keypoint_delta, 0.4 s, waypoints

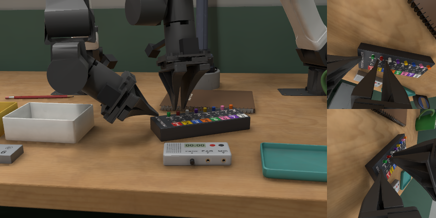R -24 222 683, 79 61 9, 61 -79 7, 0. L 24 213 705, 7 96 -25, 95 1 31, 15. Camera 263, -1 30 95, 100 2 0

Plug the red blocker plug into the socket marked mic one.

R501506500500501502500501502 L498508500503500502503501502
